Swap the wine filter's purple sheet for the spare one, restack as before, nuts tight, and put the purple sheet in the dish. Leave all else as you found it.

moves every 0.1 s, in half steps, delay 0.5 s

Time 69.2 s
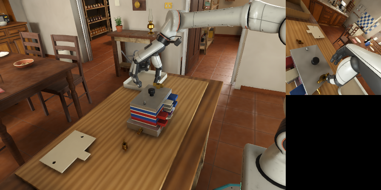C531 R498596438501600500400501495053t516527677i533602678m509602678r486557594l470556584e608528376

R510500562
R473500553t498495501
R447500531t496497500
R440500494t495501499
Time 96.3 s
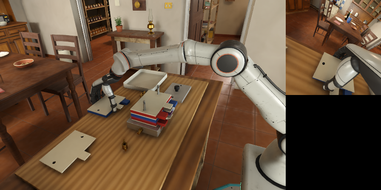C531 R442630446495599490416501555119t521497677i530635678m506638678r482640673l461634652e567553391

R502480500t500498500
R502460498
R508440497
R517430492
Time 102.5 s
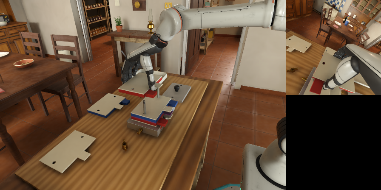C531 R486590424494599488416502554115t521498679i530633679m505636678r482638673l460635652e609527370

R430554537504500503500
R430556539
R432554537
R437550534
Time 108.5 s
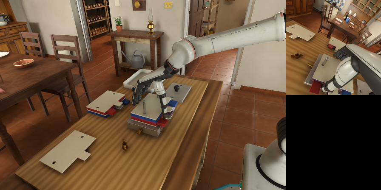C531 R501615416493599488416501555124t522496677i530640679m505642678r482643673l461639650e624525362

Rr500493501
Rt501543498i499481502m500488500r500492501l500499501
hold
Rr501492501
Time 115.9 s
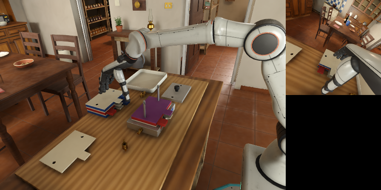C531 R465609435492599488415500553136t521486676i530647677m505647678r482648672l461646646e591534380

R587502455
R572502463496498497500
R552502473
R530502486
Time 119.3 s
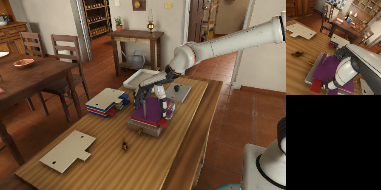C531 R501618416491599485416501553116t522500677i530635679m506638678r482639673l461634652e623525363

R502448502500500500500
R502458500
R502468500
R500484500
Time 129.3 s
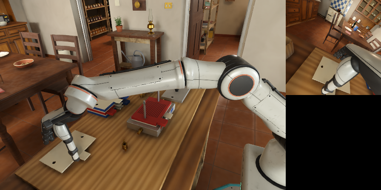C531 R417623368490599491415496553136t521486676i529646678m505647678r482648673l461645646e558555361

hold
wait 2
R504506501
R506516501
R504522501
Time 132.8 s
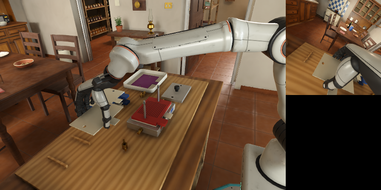C531 R452600388489599490415495553114t522501677i530636679m506637678r482638673l461634652e595531366

R594478553
R594482553
R588486550
R571500540
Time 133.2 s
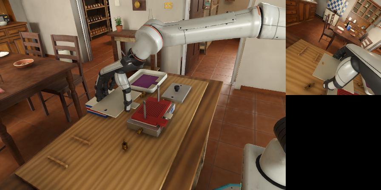C531 R471591399489599490415496553114t522501677i530636679m506637678r482638673l461634652e611526365

R549516529t500541498i499478501
R528528518
R513532508
R506522503
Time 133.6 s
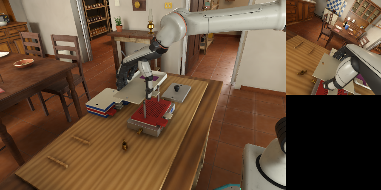C531 R492587410489599490415496553114t521501677i530636679m506637678r482639673l461634652e626525361

hold
Rt500539499i500480502m500488500r501493501
hold
hold
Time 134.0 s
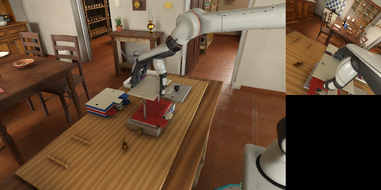C531 R501591415489599490415496553114t521501677i529635678m506637678r482638673l461634652e629525359

hold
Rt500542498i499478502m500487500
R500500498
hold
hold
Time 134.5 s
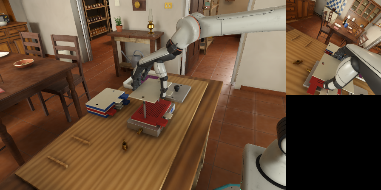C531 R501593415490599490415496553114t521501677i530636679m506637678r483638673l461634652e629525360

hold
R504506503500496502500
R508514503497494504500
R506520503
R502518500
R502522500
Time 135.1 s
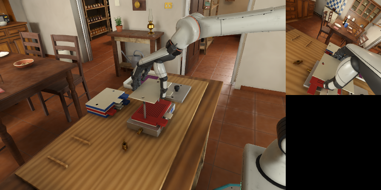C531 R501593415490599490415497553114t521501677i529636679m505637678r483638673l461634652e629525360

R502520500
R502520500
R502518500
hold
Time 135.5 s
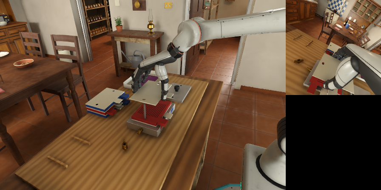C531 R502597415489599489414496550114t521501677i529636679m505637678r483638673l461634652e629525359

R502502500
hold
hold
R502510500t501543498
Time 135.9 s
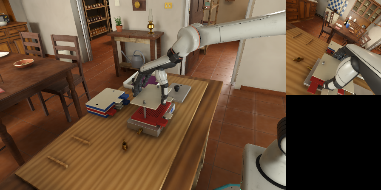C531 R502602416489599489414496550114t521501677i529636679m505637678r483638673l461634652e628525360

R502522500
R502536500
R500544500
R502548500
R502544500
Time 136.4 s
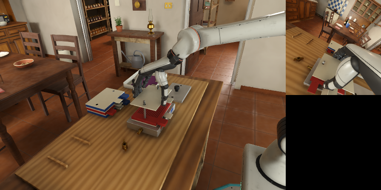C531 R502603416489599489414496550114t521501677i529636679m505637678r483638673l461634652e628525360

R502532500
R502520500t500532500i500483502m501490500r500495501
R502510500t500511501i500494501m500497500r500498500
R502504500t500499500i500501500m500501500r500501500
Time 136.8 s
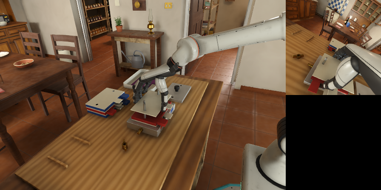C531 R502613416489599489414496550114t522501677i529636679m505637678r483638673l461634652e626525361

R500502500t500499500i500502500m500502500r500502500l500502500
Rt500499500i500502500m500502500r500502500
Rt500499500i500502500m500502500r500503500l500503499
Rt500494500i500504500m500505500r500505500l500505498
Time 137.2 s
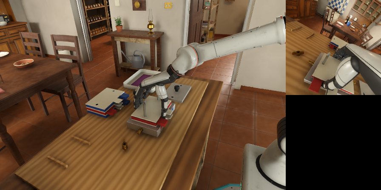C531 R502618416489599489414496550114t522501677i529636679m506637678r482639673l461634652e625525362

Rt500489499i500506500m500509500r500509500l500509495
Rt500490499i500506499m500506500r500506500l500510495
Ri500504499r500502500l499508496
Rl499505497
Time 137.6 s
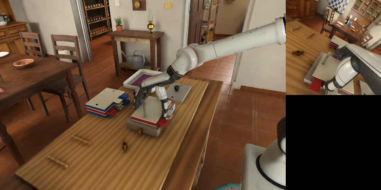C531 R501619416489599489414496550120t521498677i530638679m505639678r482640673l461635652e625525362

R502488500
R502472500
R498456502l500499501
R489448507l500498501
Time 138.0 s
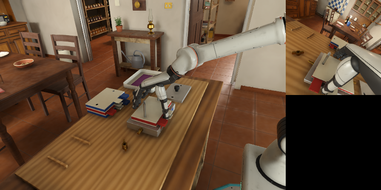C531 R501619416489599489414496550136t521486676i530645678m505647678r482649673l461643648e625525362

R474456513l500500501
R457474522
R439494532500502498500
R424504540500504498500
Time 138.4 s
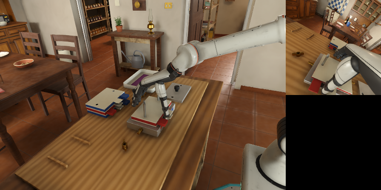C531 R501613416489599489414496550136t521486676i530646678m505647678r482648673l461646646e626525361

R413508545500504498500
R413510547500504500500
R413510547500504502500
R413508545500504502500
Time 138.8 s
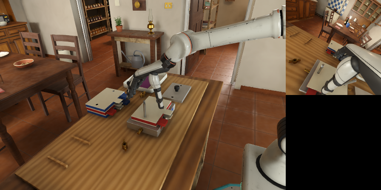C531 R492607421490599489414497551136t521486676i530646678m505647678r482648673l461645647e618526365

R413506545
R413508547502504502500
R415508545502504500500
R417506543
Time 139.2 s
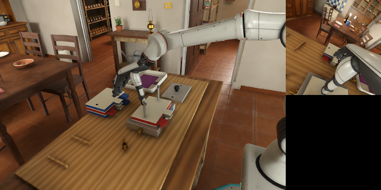C531 R473609431492599488415499553136t521486676i530646678m505647678r482648673l461644647e598531376

R430506537502502502500
R452504526
R472500514501502504500
R491496507
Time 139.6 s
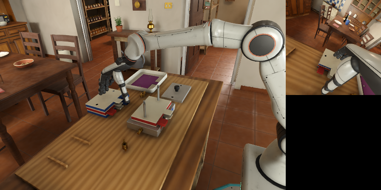C531 R453611441493599488417501555136t521486676i530646678m505647678r482648673l461644647e579542386

hold
hold
hold
R502510500500502500500
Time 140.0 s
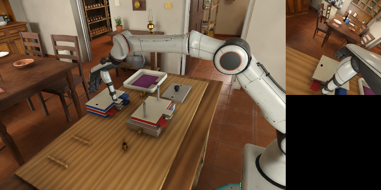C531 R442613447493599488417501556136t521486676i530646678m505647678r482648673l461644647e568553391

R502522500
R502530498
R502530498500500502500t500505501i500496501m500498500r500498500l500497501
R502528500t500511501i500490501m500492500r500492500l500493504
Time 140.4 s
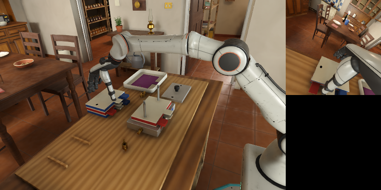C531 R442612447492599489417500556136t521486676i530646678m505647678r482648673l461644647e568552391

R502522500t500513501i500487501m500489500r500489500l500491504
R502512500t500510500i500490500m500489500r500489500
Rt500499500i500504499m500501500r500501500l499500500
Rt500515502i500498501m501500500r500498500
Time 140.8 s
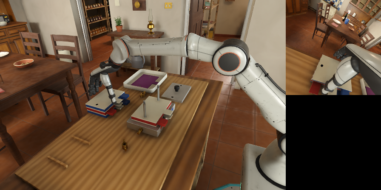C531 R441619447492599489418500557136t521487676i530646678m505647678r482647673l461643648e568552391

Rt500532502i500489502m500496500r500496501
Rt501543500i499479502m500490500r500494501
Rm500489500r500493501
Rt500541498i500478501m500487500l500499501
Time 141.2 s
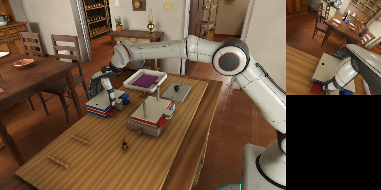C531 R441622447492599489418500557118t522496676i530634678m505637678r482639672l461634652e568552391

hold
R502496500r501492501
R502480500
R504460499
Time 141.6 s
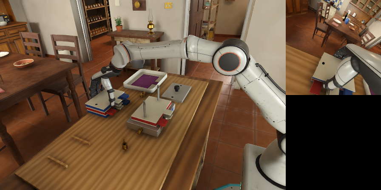C531 R441622447492599489418500557115t522501678i529635679m505639678r482641672l460636651e568552391

R511442495
R522434489
R541438479
R559444470
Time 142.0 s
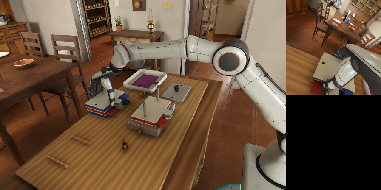C531 R441622447492599489418500557114t523501677i530635679m505638678r482641672l461634652e568552391

R572446463
R578446458
R583446457
R581448457t498540499m501487500
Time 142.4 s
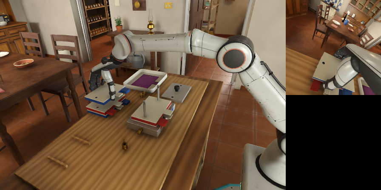C531 R446609444491599489418499557114t523501677i530635678m505638678r482640672l461633653e573547389

R580450459
R583452457
R587462455
R589472454
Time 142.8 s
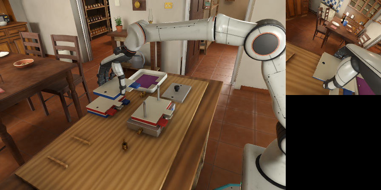C531 R460599437490599489418498557114t523501677i530635678m505638678r482640672l461633653e586537382

R587478453
R583484457
R565500465
R545518478
